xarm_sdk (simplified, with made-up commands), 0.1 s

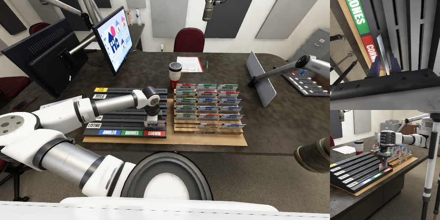R 568 72 81, 0 0 -100, 100 1 0, 26. Base. Head 2 52. Camera 245 2 633, 61 2 -79, 3 -100 0
arm.set_servo_cartesian([567.5, 71.9, 81.3, -179.9, 0.2, 90.3])
arm.set_gripper_position(202)
base.move(0.0, 0.0, 0.0)
head.move(1.7, 52.4)

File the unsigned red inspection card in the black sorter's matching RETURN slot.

arm.set_servo_cartesian([567.5, 71.8, 91.3, -179.9, 0.1, 90.3])
base.move(-0.1, 0.1, 0.0)
